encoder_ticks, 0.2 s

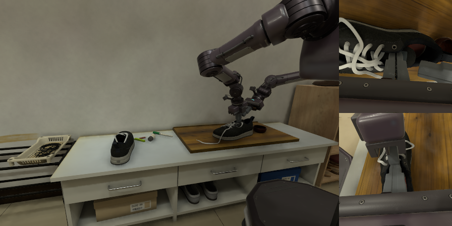R joints 60 31 -83 72 -52 24 -154, 497 5 556, -14 75 -64, 98 19 1, 0. L joints 61 32 -85 88 -56 -18 -34, 490 39 515, 13 -32 -94, 17 -92 34, 1. Torso joints 470. Base. Camera -331 704 808, 94 -25 -25, -25 -97 2
2735,2397,1107,2871,1458,2320,298,0,2739,2415,1076,3053,1405,1848,1663,1,470,0,0,2048

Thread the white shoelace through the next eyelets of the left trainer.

2736,2396,1107,2869,1457,2321,298,40,2730,2435,1070,3098,1439,1790,1672,0,470,0,0,2048
